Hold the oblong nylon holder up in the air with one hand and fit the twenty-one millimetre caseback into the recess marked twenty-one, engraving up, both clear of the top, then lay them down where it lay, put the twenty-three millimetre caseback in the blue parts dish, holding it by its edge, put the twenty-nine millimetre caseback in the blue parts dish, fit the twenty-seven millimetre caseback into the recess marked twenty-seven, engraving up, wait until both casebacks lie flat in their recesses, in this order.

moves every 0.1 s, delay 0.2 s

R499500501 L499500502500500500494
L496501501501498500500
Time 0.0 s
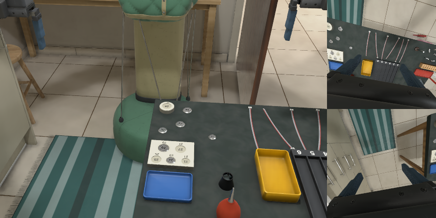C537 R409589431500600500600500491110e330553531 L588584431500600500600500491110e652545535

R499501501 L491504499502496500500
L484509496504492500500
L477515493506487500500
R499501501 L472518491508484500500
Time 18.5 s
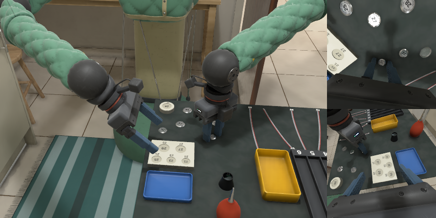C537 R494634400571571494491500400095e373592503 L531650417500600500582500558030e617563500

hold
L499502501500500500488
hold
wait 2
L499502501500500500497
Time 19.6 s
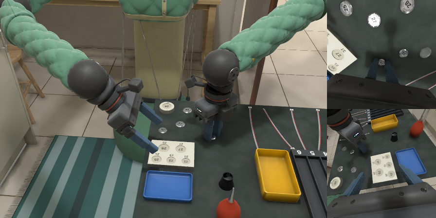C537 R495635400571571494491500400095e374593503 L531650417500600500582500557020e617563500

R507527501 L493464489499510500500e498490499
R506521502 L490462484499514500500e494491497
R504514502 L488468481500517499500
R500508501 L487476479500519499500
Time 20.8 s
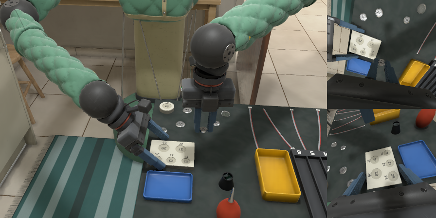C537 R499648399570571493491500400095e378599503 L520625394500600500600500496020e597554491

L498498499
L498499500500501500500
hold
hold
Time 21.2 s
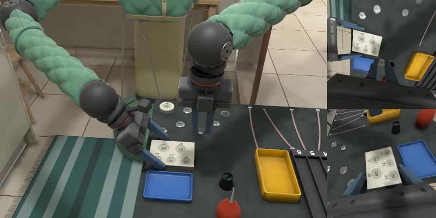C537 R499647400570571493491500400095e378599503 L519624393500600500600500491020e595554490

R500500501500500500465
R500500501
hold
hold
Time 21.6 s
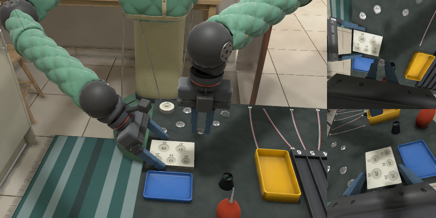C537 R499647399570571493491500400088e378599503 L519624393500600500600500491020e595554490

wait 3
R499492501 L496500501
R499483501 L492501500
R499472501 L490501500
R499467501 L490500500
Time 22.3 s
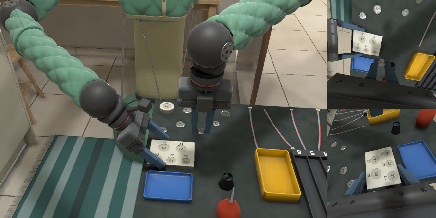C537 R499644399570571493490500400088e378597503 L518624392500600500600500491020e594554490

R499470501 L490499500
R499480502 L490500500
R499488501 L490501500
R499490500 L491501499
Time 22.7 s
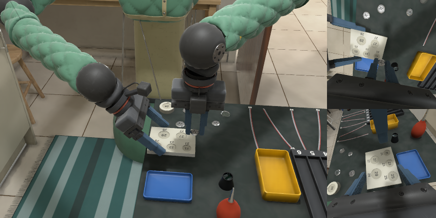C537 R499634399570571493491500400088e376592502 L515624392500600500600500491020e592555489

R500493501 L493500499
R500496501 L496500500
hold
hold
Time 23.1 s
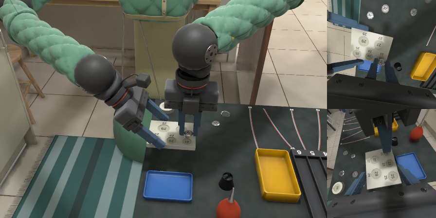C537 R499630399570571493491500400088e376590502 L512624391500600500600500491020e589555488

hold
hold
hold
hold
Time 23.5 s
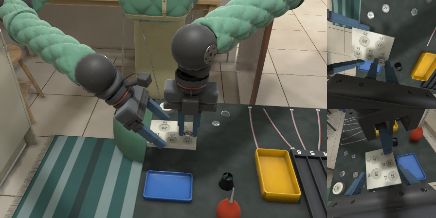C537 R499630399570571493491500400088e376590502 L512624391500600500600500491020e589555488

R499499502
L498500502
hold
R498500501 L499500501
hold
R499500501
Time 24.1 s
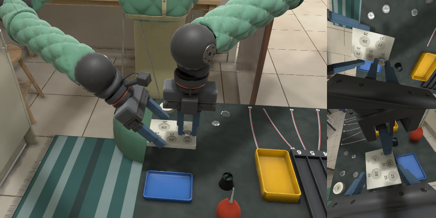C537 R499630400570571493491500400088e376590502 L512624392500600500600500491020e589555488

L498502501
L497507502e504507501
L497510502e503508500
L498509502
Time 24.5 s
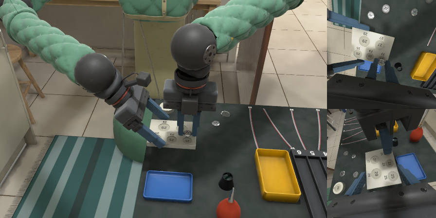C537 R499630400570571493491500400088e376590502 L511625392500600500600500491020e589555488

L499507502
L499505502
L499504501
L499503501
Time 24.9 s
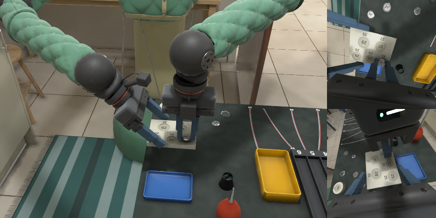C537 R499630400570571493491500400088e376590502 L511628392500600500600500491020e589556488

L499502501
hold
hold
hold
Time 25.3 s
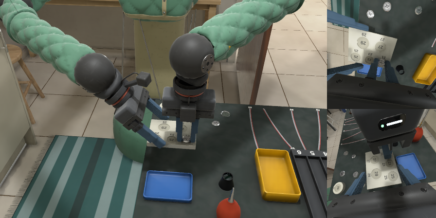C537 R499630400570571493491500400088e376590502 L511629392500600500600500491020e589557487

L500500501
hold
L500500500
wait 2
L499500502
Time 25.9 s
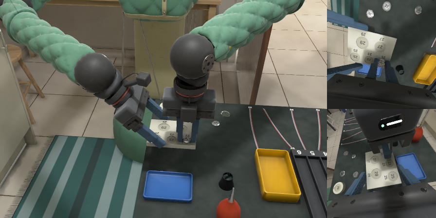C537 R499630400570571493491500400088e376590502 L512629391500600500600500491020e589557487

hold
hold
L499500501500500500506
hold
hold
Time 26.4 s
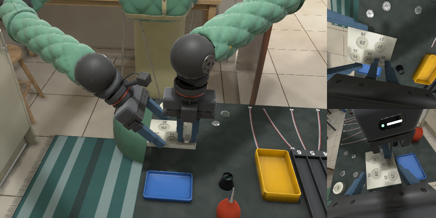C537 R499630400570571493491500400088e376590502 L512630392500600500600500491020e589557488

hold
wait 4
L499492501
R499501501 L501486504500500500507
R499507501 L507486514
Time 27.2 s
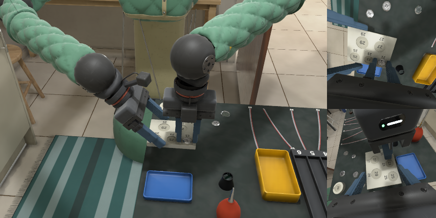C537 R499630399570571493491500400088e376590502 L512629392500600500600500491026e589557488

R499514502 L515491527e534497513
R499522502 L521496537e545498519
R499527501 L525500543e550499523
R499526501 L526505545
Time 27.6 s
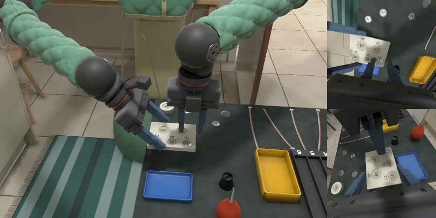C537 R499635400570571493491500400088e376593502 L517624401500600500600500491033e600553492

R499522501 L525507544
R499514500 L524515543
R499509501e518502494 L522524539
R499507501e517500494 L518532534
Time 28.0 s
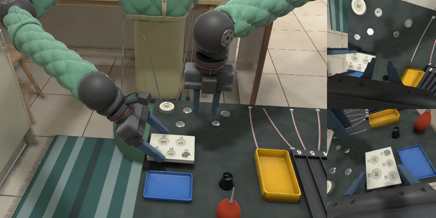C537 R499644400570571493491500400088e378598503 L527627417500600499600500491033e618554502

R498506501 L515533527
R498505501 L510527520
R498503501 L506516512e513509509
R499502501 L502508508
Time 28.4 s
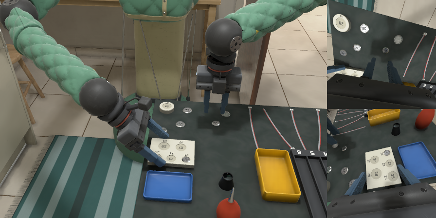C537 R499647400570571493491500400088e378599503 L534639429500600500600500491033e627559508

R499501501500500500510 L501504505
R499500501500500500508
hold
hold
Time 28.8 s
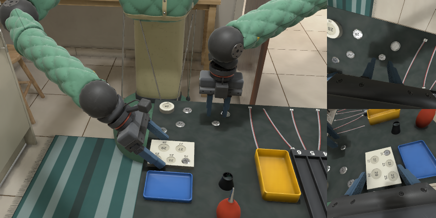C537 R499647400570571493491500400098e378599503 L536643432500600500600500491033e628559509

hold
hold
hold
hold
L499501500
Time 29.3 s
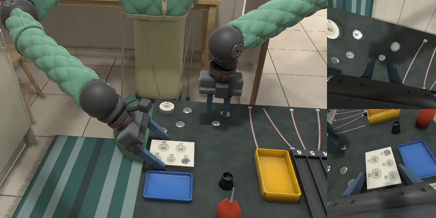C537 R499647399570571493491500400096e378599503 L536643432500600500600500491033e628559509

hold
hold
hold
R497492502 L498506501
R492483503 L498512501
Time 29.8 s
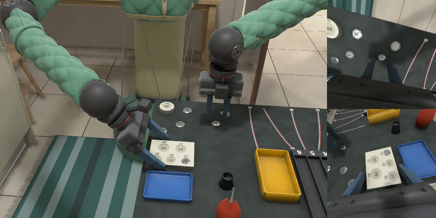C537 R499647400570571493491500400096e378599503 L536643432500600500600500491033e628559508

R482472505 L498516502
R471466509 L498515501
R460466513 L498510501
R454471517 L499505501
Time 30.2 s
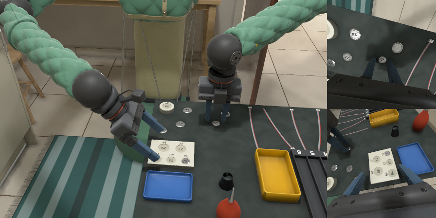C537 R490635402570571493490500400096e371594505 L535649432500600500600500491033e627562508

R451475518 L499503502
R451476518 L499503501
R452477517
R457479515e479487512 L500502500
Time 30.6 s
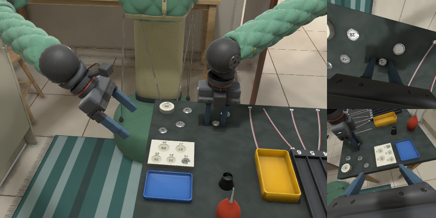C537 R470624409570571493490500400096e353589513 L535650432500600500600500491033e627563508

R466484511e486488508
R479491508
R489495504
R494498502
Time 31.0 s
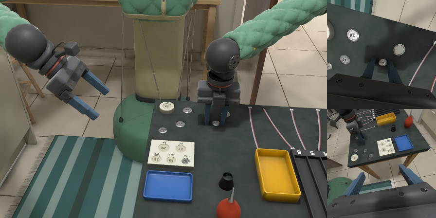C537 R457618413570571493490500400096e343586520 L535650432500600500600500491033e628563508

hold
hold
hold
R499500501 L499501500499500500500
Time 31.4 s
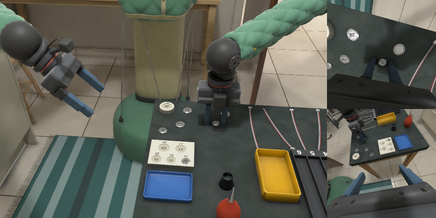C537 R457618413570571493491500400096e342585520 L535650432500600500600500491033e627563508

L499501500499500500487
hold
hold
hold
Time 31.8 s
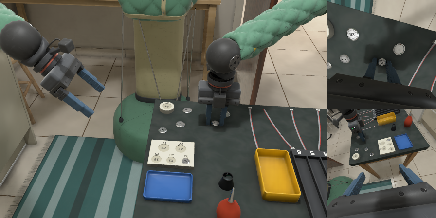C537 R457618413570571493491500400096e342585520 L535650432500600500600500491022e627563508

R498500501 L499500501
L499496501500500500497
L497489499
L493479492
L488472484e491489494
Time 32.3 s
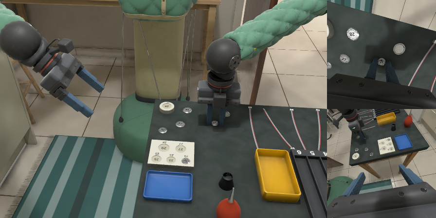C537 R457618413570571493491500400096e342585520 L535648431500600500600500492022e627563508

L480473473
L474479464
L471490459
L471496457e464505479
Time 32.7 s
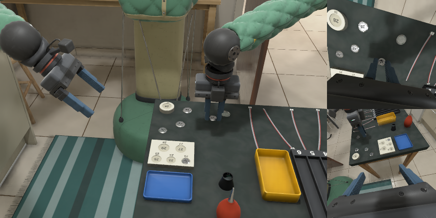C537 R457618413570571493491500400096e342585521 L529639423500600500600500491022e618558501

L471501457e460505479
L471500455
R500501501 L471501456
L470499455
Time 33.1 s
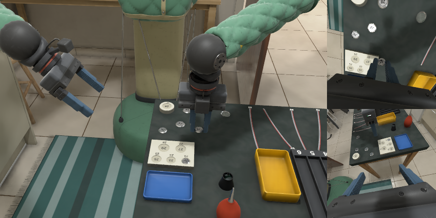C537 R457618413570571493491500400096e342586520 L518637405500600501600500491022e599560491

L470500456e447510482
L470500457
L471501459
L474505463
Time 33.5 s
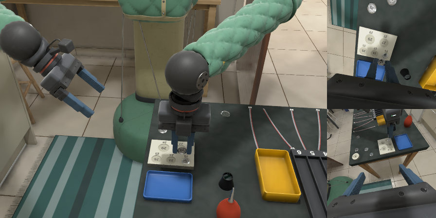C537 R457618413570571494491500400096e342586520 L504637383500600501600500491022e575563483

L482509474
L490512485
L497509492
L499506496
